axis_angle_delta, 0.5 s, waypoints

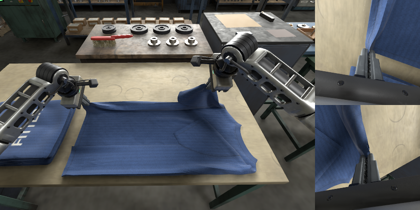R 540 -195 977, 42 -1 -91, 91 -1 42, 3. L 536 299 887, 35 0 -94, -94 1 -35, 3. Base. Head 0 49. Camera 118 0 1347, 66 0 -75, 0 -100 0

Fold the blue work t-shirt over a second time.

right position: -0.9 -0.5 2.6; rotation: 0.12 -0.98 -0.15 0.1; gripper: 0.0
left position: -0.4 0.1 1.1; rotation: 0.13 -0.98 0.13 0.1; gripper: 0.0
base: 0.0 0.0 0.0
